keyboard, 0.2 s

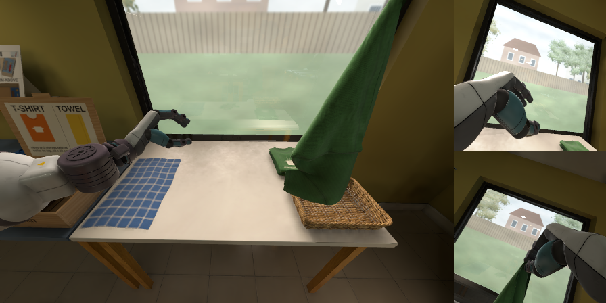R 300 -101 355, -26 62 74, 0 -76 64, 0, tips 21 48 154, 30 64 155, 7 62 154. L -140 231 447, 74 43 51, 21 58 -79, 50, tips 22 -23 153, 30 -93 154, 6 -93 154. Base. Head 0 35. Camera 581, 0 57 82, 100 0 0

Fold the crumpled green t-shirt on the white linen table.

-
